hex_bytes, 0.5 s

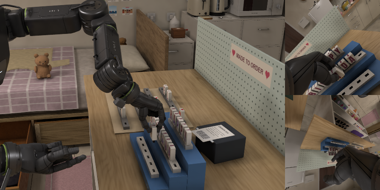R -130 402 649, 96 -25 13, 9 71 70, 29, tips 12 11 104, 12 68 105, 5 37 62, -9 34 56, -18 33 50. L 37 490 936, 14 99 3, -97 14 -19, 9, tips 12 -26 104, 20 -48 105, 5 -48 106, -8 -35 47, -18 -35 43. Base. Camera 627, 0 38 92, 100 -1 0

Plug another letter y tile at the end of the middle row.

8037FD7FF800800800A37800800800800800800800800800800800800800800800BD06928887F38057F4FFF800800800800800800800800800800800800800800800800800800
